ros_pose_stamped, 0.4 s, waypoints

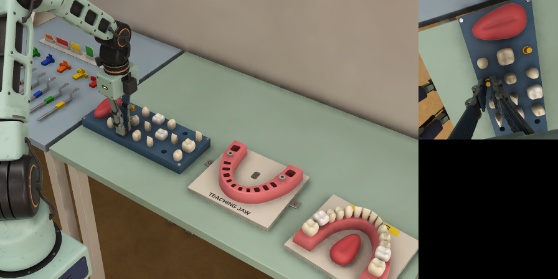R 522 207 51, 0 0 -100, 100 1 0, 11. Base. Camera -326 -671 1002, 63 44 -64, 58 -81 1
pose: {position: {x: 0.5218, y: 0.2074, z: 0.0509}, orientation: {x: 0.705, y: 0.709, z: 0.003, w: 0.000}}
gripper: {position: 0.0105}
base: {forward: 0.0000, left: 0.0000, turn_left: 0.000}

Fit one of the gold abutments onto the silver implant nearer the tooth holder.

pose: {position: {x: 0.5239, y: 0.1997, z: 0.0821}, orientation: {x: 0.705, y: 0.709, z: 0.003, w: 0.000}}
gripper: {position: 0.0000}
base: {forward: -0.0001, left: 0.0002, turn_left: 0.000}
